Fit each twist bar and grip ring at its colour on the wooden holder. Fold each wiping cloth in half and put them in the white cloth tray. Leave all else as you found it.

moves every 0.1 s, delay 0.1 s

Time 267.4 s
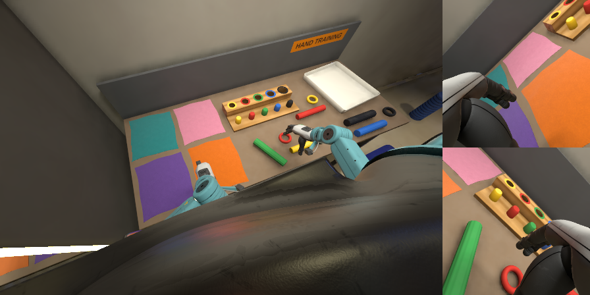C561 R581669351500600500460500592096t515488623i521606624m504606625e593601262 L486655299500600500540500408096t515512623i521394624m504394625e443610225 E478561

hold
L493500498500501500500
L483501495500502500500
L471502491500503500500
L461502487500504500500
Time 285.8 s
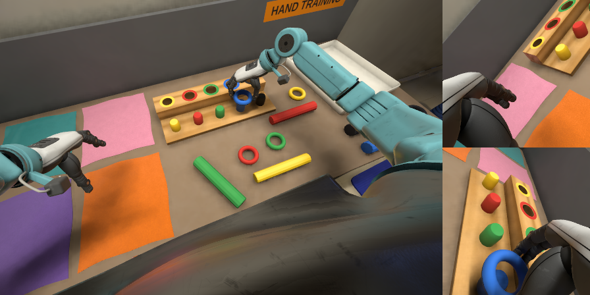C561 R518614367500600500402500521062t515508624i521585625m504583625e587576312 L423595289500600500514500401096t515512623i521394624m504394625e377568214 E478561

Rt500508500i500495500m500498500
Rt500506500i500496500
R500502500t500502500i500498500m500499500
R500505500t500499500i500501500m500501500
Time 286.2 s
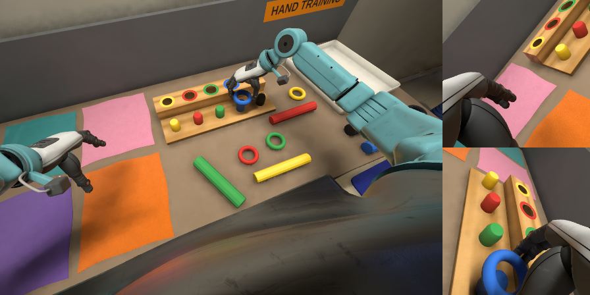C561 R517614367500600500402500521062t515507625i521585625m504584625e587576312 L423595289500600500514500401096t515512623i521394624m504394625e377568214 E478561

R499506500
R499506500i500501500m500501500
R499506500
R500506500
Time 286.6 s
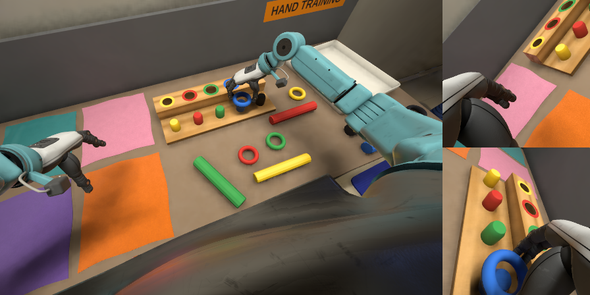C561 R517617367500600500402500521066t515505624i521587625m504585625e587577311 L423595289500600500514500401096t515512623i521394624m504394625e377568214 E478561

R500506499t500501500
R500506499
R500505500
R500505500
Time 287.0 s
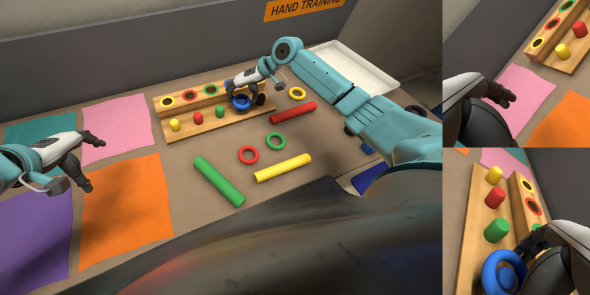C561 R517620367500600500402500521066t515505624i521588625m504585625e587578311 L423595289500600500514500401096t515512623i521394624m504394625e377568214 E478561

R500506500
R500506500i500499500
R500506500
R500506500499500500500i500498500
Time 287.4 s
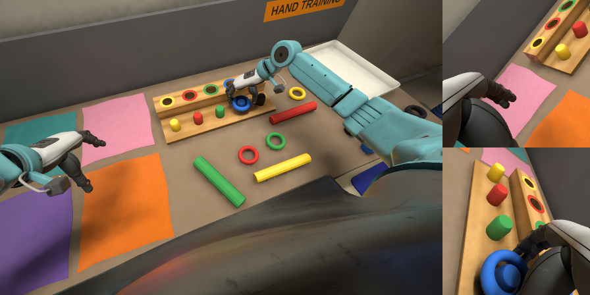C561 R517622367500600500402500521067t515505624i521588625m504586625e586579310 L423595289500600500514500401096t515512623i521394624m504394625e377568214 E478561

R500506500t501502500
R500505500
R500506499
R500506499i499498500
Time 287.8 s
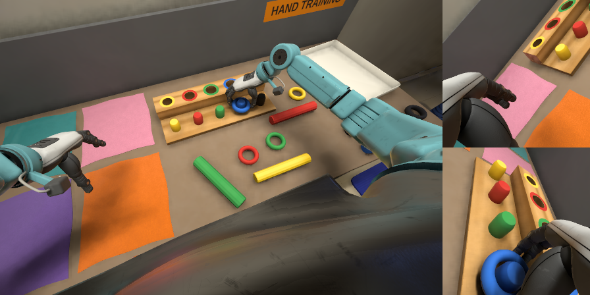C561 R517624367500600500402500521067t515505624i521588625m504586625e585580310 L423595289500600500514500401096t515512623i521394624m504394625e377568214 E478561

R500506499
R500506500
R500506500i500497500
R500505500t501503501
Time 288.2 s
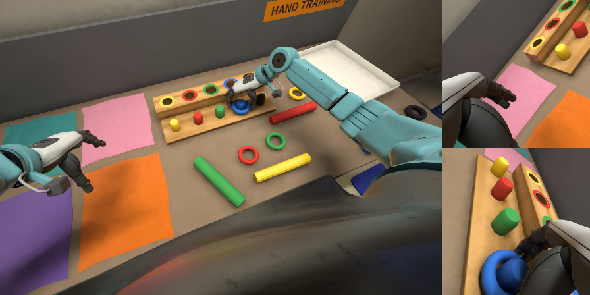C561 R517627367500600500402500521067t515505624i520588625m504586625e585581310 L423595289500600500514500401096t515512623i521394624m504394625e377568214 E478561

R500503500
hold
Rt500502500
Rt500506500i500494501m500498500
Ri500495500
Rt500502500i500499500m500499500
Rt500499500i500501499m500501500
Rt500498500i500502500m500502500
Rt500498500i500503500m500503500
Rt500497500i500503500m500504500
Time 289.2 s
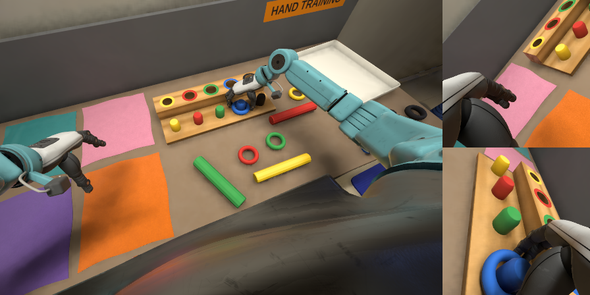C561 R517628367500600500402500521070t515503625i521589625m504586625e585581309 L423595289500600500514500401096t515512623i521394624m504394625e377568214 E478561

Rt500494500i500507500m500510500
Rt500493500i500508500m500515500
R500501500m500515500
Rt500498500m501512500
R500499500
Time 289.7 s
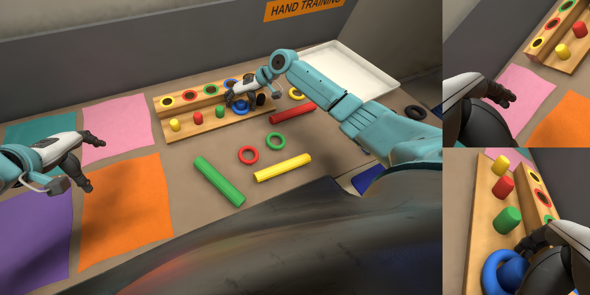C561 R517628367500600500402500521088t515496625i521597625m504600625e585581309 L423595289500600500514500401096t515512623i521394624m504394625e377568214 E478561

R500487500
R500473500m500499500
R500466500m500495500
R500469500m499494500
